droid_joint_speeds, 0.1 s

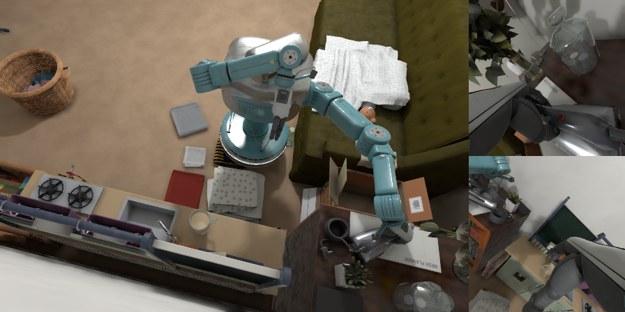R joints 160 -5 -65 82 91 -115 88, 466 77 1026, 0 0 -100, 100 0 0, 96, tips 15 -12 123, 21 106 124, 4 106 125. L joints -44 136 86 48 57 -101 79, 710 539 847, 0 0 -100, -11 -99 0, 31, tips 14 -23 124, 21 -70 125, 4 -69 124. Torso joints 5. Camera 1023 14 1798, -46 -6 -89, -23 97 5

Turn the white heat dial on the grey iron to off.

[0.00, 0.00, 0.00, 0.00, 0.00, 0.00, 0.00, 0.00, 0.000, 0.000, 0.000, 0.000, 0.000, 0.000, 0.000, 0.000, 0.000, 0.00, 0.00, 0.00, 0.01, 0.00, 0.00, 0.00, 0.70, -0.029, 0.051, 0.010, -0.010, -0.040, 0.010, 0.000, -0.020, 0.010, 0.000]
